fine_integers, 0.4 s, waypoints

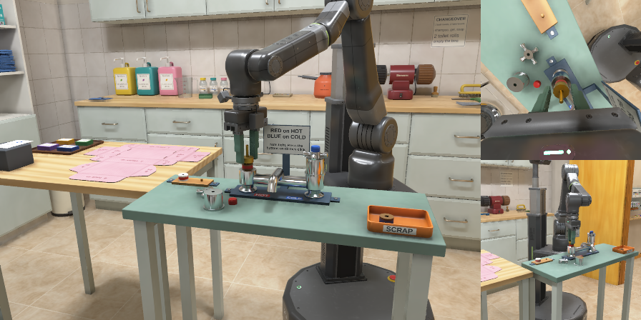R 307 -449 920, 0 0 -100, -64 76 0, 40. Camera 1239 -562 1175, -96 10 -27, 11 99 -3
30702,-44892,92001,10764,-29490,-15,3986

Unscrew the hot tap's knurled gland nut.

30683,-44848,92038,6083,-30810,-38,1886
